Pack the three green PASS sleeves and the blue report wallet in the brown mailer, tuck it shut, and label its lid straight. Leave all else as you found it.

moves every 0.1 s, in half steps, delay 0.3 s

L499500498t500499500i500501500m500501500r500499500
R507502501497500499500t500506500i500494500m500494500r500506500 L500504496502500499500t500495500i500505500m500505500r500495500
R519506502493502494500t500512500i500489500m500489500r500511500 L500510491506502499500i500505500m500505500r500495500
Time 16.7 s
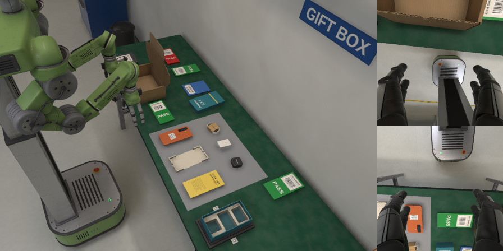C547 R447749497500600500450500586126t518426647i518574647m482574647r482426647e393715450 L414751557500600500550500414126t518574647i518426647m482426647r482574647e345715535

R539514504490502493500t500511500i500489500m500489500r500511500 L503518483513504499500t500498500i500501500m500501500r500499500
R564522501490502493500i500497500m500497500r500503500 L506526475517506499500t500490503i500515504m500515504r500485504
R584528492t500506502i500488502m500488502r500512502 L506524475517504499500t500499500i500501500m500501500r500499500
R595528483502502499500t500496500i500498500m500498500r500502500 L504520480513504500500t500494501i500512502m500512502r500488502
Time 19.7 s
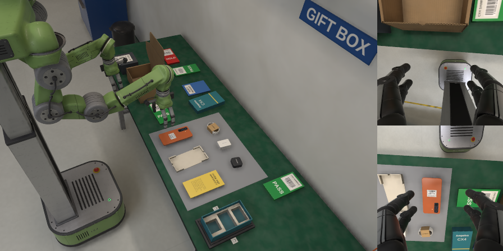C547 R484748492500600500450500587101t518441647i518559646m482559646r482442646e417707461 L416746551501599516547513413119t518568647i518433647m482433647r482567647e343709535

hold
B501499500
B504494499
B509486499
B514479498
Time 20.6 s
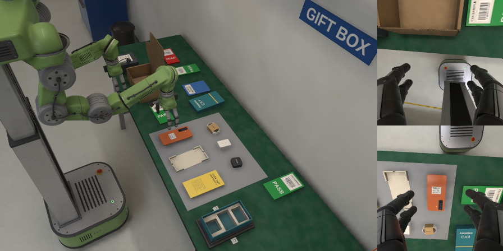C547 R491748488501600500450500587101t518441647i518559646m482559646r482442646e422706458 L422745547501599515547513412119t518568647i518433647m482433647r482567647e349709532

B533450495
B536447494
B537445494
B538443495
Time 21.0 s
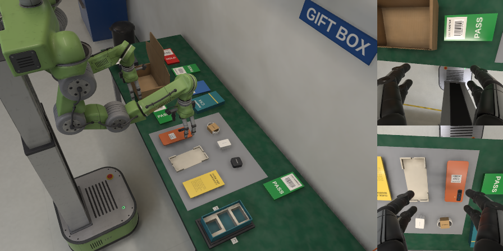C547 R514748475500600500452500588101t518441647i518559646m482559646r482442646e446706444 L447745535501599515545513412119t518568647i518433647m482433647r482567647e374709520

B538442495
B538443494
B537444494
B536446494
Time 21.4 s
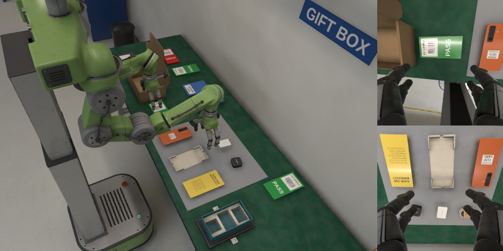C547 R541748459500600500453500588101t518441647i518559646m482559646r482442646e473706429 L475746520501599515544513411119t518568647i518433647m482433647r482567647e401709506

B533450495
B530455496
B527460496
B523466496
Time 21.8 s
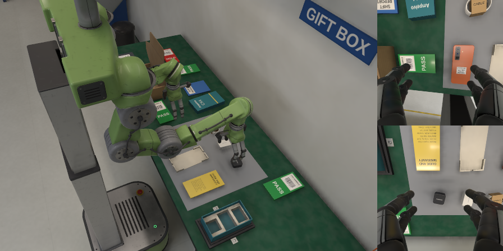C547 R566748442500600500455500589101t518441647i518559646m482559646r482441646e497706415 L501745505501599516542514410119t518568647i518433647m482433647r482567647e427709493

B518472497
B514479498
B509486499
B504494499
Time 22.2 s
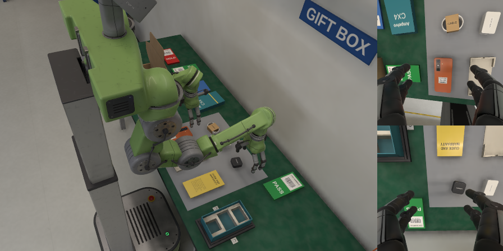C547 R583749432500600500456499590101t518441647i518559646m482559646r482441646e513706405 L518745495501599516541514410119t518568647i518433647m482433647r482567647e444709484

hold
hold
hold
hold
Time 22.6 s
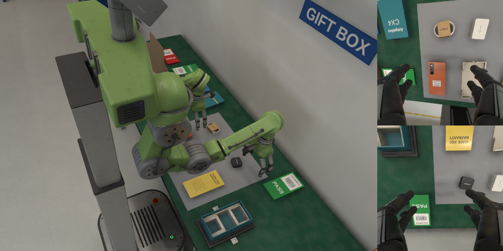C547 R586748429500600501456500590101t518441647i518559646m482559646r482441646e516706402 L522745492502599516541514410119t518568647i518433647m482433647r482567647e447709482

hold
hold
hold
hold
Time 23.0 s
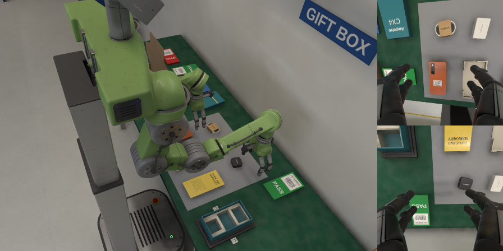C547 R586748430500600500456500590101t518441647i518559646m482559646r482441646e517706403 L522745493502599515541513410119t518568647i518433647m482433647r482567647e448709482

hold
R512502497 L507506510503498503500
R532510494 L519514522509496505500
R560520488 L533522544513494509500
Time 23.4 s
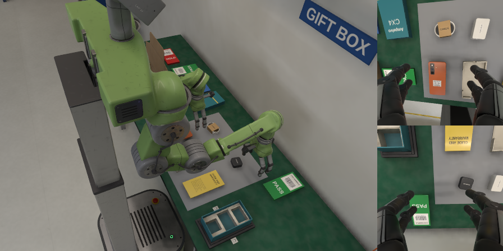C547 R586748429500600500456500590101t518441647i518559646m482559646r482441646e516706403 L522745493502599515541513410119t518568647i518433647m482433647r482567647e448709482

R584526481500502500500 L541528565514492511500
R596528478 L536528585512492512500
R600528478 L525522598507494510500
R594526479 L511514607499496507500
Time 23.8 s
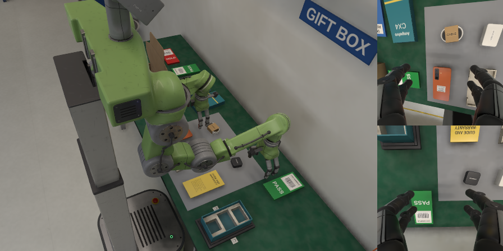C547 R598752427499600500456499590102t518441647i518559646m482559646r482441646e527706404 L528750502494597523544523413119t518568647i518433647m482433647r482567647e457709482

R584522481500502496500 L502508611495498502500
R564516486 L498506615491498500500
R540510491 L498504615490496498500
R517504494 L498504615490496493500
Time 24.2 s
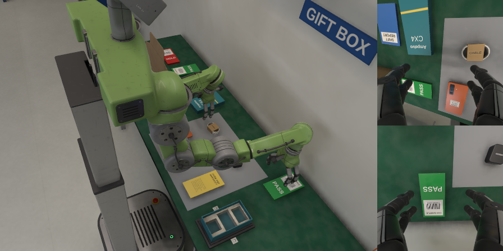C547 R619759423498600500457499590102t518441647i518559646m482559646r482441646e545703406 L531754525486596522545526415119t518568647i518433647m482433647r482567647e467709488

L498504615490498492500
R498498501 L498506615489500490500
L497508614491500489500
L494512613491504489500
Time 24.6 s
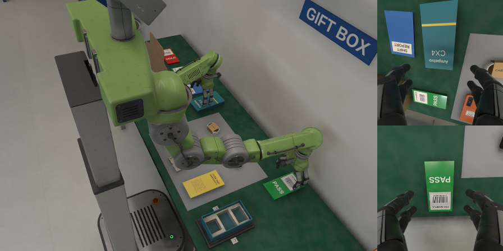C547 R625760422500600500457500590102t518441647i518559646m482559646r482441646e549701406 L531756550488598513548517414119t518568647i518433647m482433647r482567647e475707499

L490512612491508489500
L487512607491510491500
L486510594494512492500
L488508569495510494500
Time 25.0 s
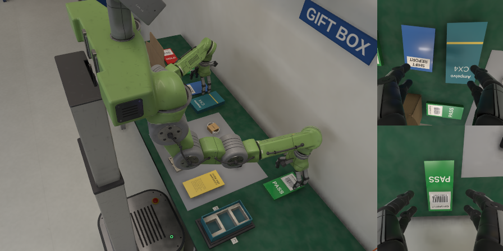C547 R625760422500600500457500590102t518441647i518559646m482559646r482441646e549701406 L530758574495600504547506412119t518568647i518433647m482433647r482567647e480704515

L489504544498506495500
L494500520
hold
hold
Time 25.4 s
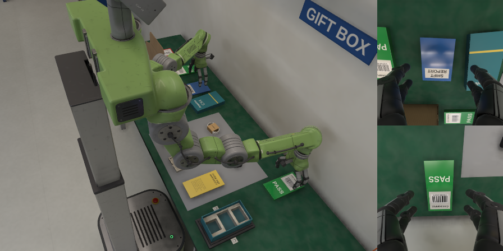C547 R625760422500600500457500590102t518441647i518559646m482559646r482441646e549701406 L528761589499600499541500409119t518568647i518433647m482433647r482567647e482700526

L499498498
hold
hold
hold
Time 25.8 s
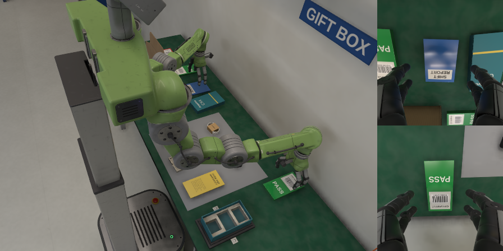C547 R625760422500600500457500590102t518441647i518559646m482559646r482441646e549701406 L528761591500600500541500409119t518568647i518433647m482433647r482567647e482699528

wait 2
R498514496 L498506496
R498532496 L498520496
R498552496 L498540496
R499566498500502500500 L498554496
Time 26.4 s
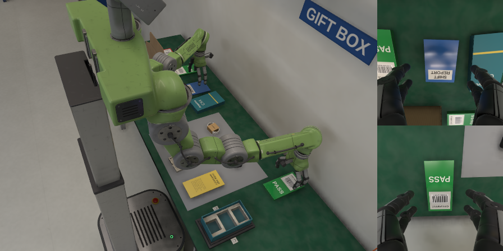C547 R625761422500600500457500590102t518441647i518559646m482559646r482441646e549701406 L528761591500600500541500409119t518568647i518433647m482433647r482567647e482699528

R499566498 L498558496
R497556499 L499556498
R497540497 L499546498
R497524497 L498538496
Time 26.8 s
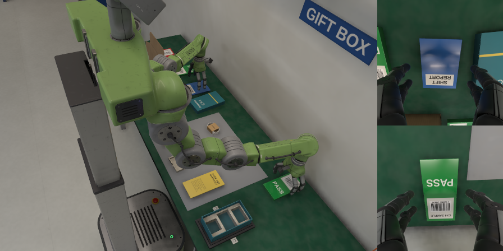C547 R625773422499600500458500591102t518441647i518559646m482559646r482441646e550704406 L528771591500600500541500409119t518568647i518433647m482433647r482567647e482702528

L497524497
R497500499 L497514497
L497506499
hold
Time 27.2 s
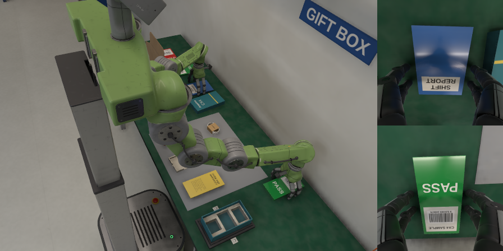C547 R625781422500600500458500591102t518441647i518559646m482559646r482441646e550706406 L528781591500600500541500409119t518568647i518433647m482433647r482567647e483705529

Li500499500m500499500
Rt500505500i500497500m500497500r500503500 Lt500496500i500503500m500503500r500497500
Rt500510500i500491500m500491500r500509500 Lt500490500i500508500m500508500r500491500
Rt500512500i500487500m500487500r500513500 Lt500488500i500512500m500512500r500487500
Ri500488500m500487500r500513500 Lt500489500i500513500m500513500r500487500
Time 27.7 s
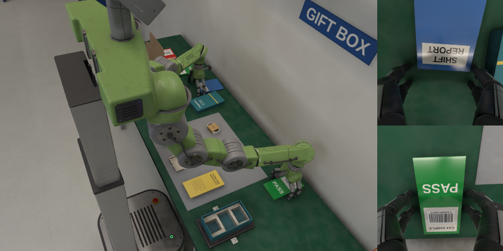C547 R625781422500600500458500591101t518441647i518558646m482558646r482441646e550707406 L528781591500600500541500409120t518568647i518432647m482432647r482568646e483705529

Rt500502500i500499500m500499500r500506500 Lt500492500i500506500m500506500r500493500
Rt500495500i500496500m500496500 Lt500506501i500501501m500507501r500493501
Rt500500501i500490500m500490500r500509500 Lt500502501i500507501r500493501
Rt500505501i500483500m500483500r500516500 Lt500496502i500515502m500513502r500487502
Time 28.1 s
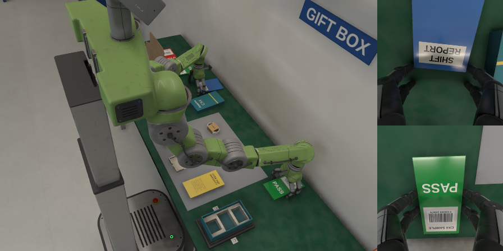C547 R625781422500600500458500591083t518451647i518550646m482550646r482451646e550707406 L528781591500600500541500409102t518559646i518441646m482441646r482559646e483705529

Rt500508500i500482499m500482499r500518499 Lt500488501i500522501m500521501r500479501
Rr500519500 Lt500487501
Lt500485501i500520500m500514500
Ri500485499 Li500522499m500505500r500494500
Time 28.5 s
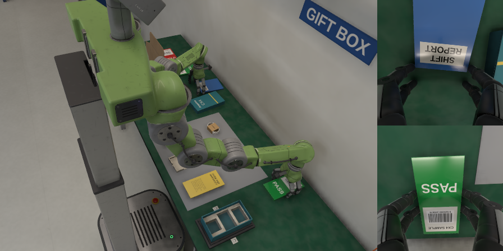C547 R625781422500600500458500591082t518450647i518548646m482548646r482451646e550707406 L528781591500600500541500409101t518561647i518444647m482446647r482554646e483705529

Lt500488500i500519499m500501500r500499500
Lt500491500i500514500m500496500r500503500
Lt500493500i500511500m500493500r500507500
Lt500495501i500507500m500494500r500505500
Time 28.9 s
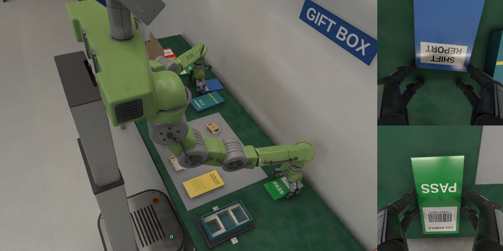C547 R625781422500600500458500591082t518450647i518547646m482548646r482451646e550707406 L528781591500600500541500409100t518561646i518446646m482458647r482542646e483705529

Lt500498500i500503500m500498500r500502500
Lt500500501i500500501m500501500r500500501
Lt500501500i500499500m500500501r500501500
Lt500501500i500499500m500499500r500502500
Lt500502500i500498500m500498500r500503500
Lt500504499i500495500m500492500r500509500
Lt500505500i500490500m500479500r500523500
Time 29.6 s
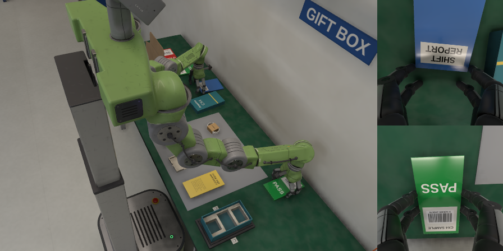C547 R625781422500600500458500591082t518450647i518547646m482548646r482451646e550707406 L528781591500600500541500409104t518563646i518443646m482456646r482543646e483705529

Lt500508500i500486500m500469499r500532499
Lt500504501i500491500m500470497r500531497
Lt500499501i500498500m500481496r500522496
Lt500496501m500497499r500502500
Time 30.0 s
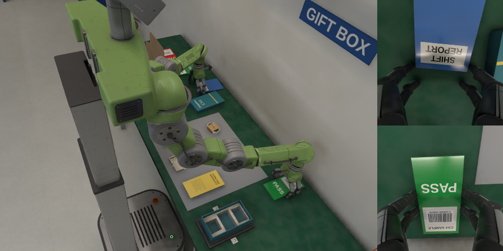C547 R625781422500600500458500591082t518450647i518547646m482548646r482451646e550707406 L528781591500600500541500409122t518570646i518432646m482437647r482561647e483705529

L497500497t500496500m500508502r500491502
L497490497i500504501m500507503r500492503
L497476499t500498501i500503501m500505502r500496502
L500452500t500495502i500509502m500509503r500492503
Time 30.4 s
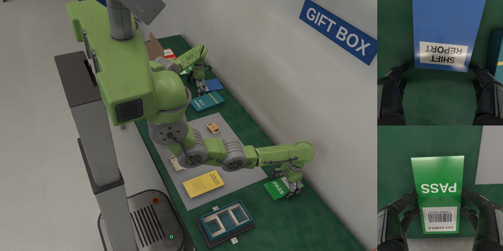C547 R625781422500600500458500591082t518450647i518547646m482548646r482451646e550707406 L528782591500600500541500409126t518571646i518429646m482424645r482575645e483706529

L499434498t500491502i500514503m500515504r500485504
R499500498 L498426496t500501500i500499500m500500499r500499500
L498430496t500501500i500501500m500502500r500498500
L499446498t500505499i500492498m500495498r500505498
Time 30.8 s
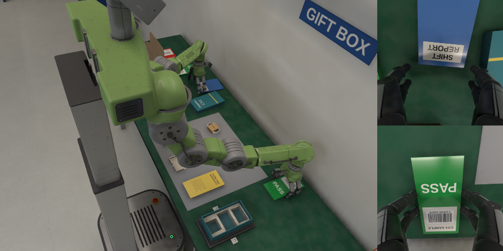C547 R625781422500600500458500591082t518450647i518547646m482547646r482451646e550707406 L528773591501600500540500409109t518564648i518438648m482435649r482565649e482704528

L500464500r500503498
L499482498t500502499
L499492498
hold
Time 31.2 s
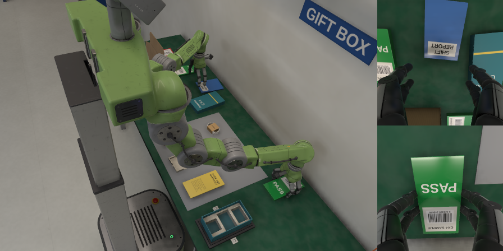C547 R625781422500600500458500591082t518450647i518547646m482547646r482451646e550707406 L528761591500600500541500409117t518567647i518434647m482434647r482566648e482700528

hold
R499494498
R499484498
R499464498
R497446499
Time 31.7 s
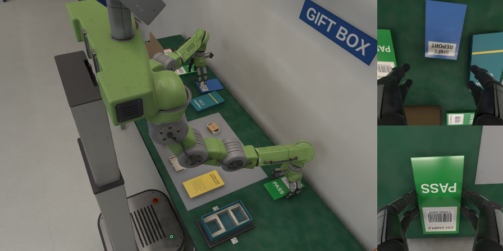C547 R625781422500600500458500591082t518450647i518547646m482547646r482450646e550707406 L528760591500600500541500409119t518568647i518432647m482433647r482568647e482700528

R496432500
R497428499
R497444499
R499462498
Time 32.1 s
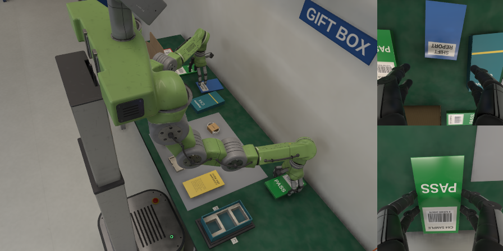C547 R625773422500600500458500591082t518450647i518547646m482547646r482450647e549705405 L528760591500600500541500409119t518568647i518432647m482433647r482568647e482700528

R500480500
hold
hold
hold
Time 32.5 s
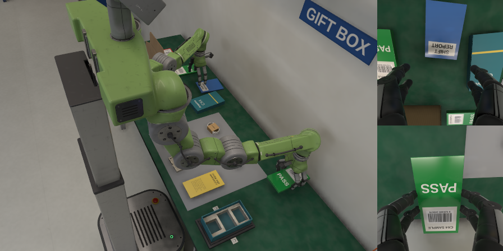C547 R625762422500600500458500591082t518450647i518547646m482547646r482450647e549702405 L528760591500600500541500409119t518568647i518432647m482433647r482568647e482700528

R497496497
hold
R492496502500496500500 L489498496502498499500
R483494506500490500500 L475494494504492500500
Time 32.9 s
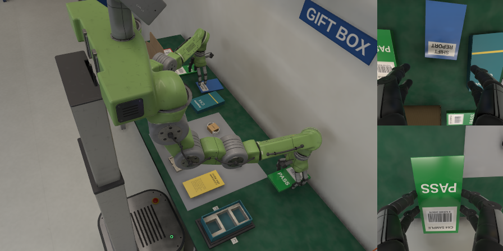C547 R625762422500600500458500591082t518450647i518547646m482547646r482450647e549702405 L528760591500600500541500409119t518568647i518432647m482433647r482568647e482700528

R464488512499480498500 L450490488507482501500
R445482519499470498500 L422486483512472501500
R431480523500464500500 L405484480514464502500
R428480526498460501500 L400482480516462501500
